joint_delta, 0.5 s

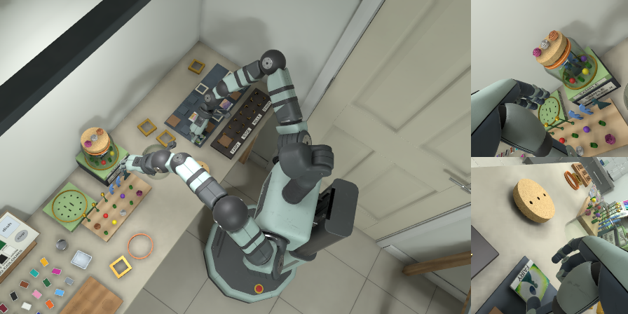R joints 135 47 5 110 0 -26 -103, 433 -259 38, -1 0 -100, 30 96 0, 36, tips 13 6 94, 12 72 95, 5 37 62, -9 34 55. L joints 152 -5 32 93 29 -22 7, 562 37 266, 0 0 -100, -100 0 0, 81, tips 13 10 103, 18 -89 104, 3 -89 105, -11 -90 102. Torso joints 702. Base. Camera 278 449 1526, -1 -41 -91, -95 -28 14

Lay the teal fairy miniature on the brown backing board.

R477499506491491508495501t500500500i500500500m500500500r500500500 L500500500499500499500500 B500500500
